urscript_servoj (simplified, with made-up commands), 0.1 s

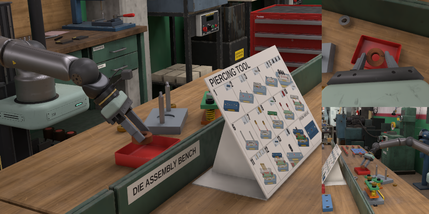R joints -112 -73 -104 79 -54 43 -25, 700 -258 71, 58 27 -77, 41 -91 -1, 56. Torso joints 519. Base. Camera 1499 -1366 552, -53 80 -29, 84 54 -5
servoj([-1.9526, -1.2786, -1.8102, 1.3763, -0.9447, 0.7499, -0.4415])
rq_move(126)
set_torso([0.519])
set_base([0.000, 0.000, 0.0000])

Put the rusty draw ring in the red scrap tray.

servoj([-1.9563, -1.2710, -1.8217, 1.3679, -0.9278, 0.7439, -0.4553])
rq_move(161)
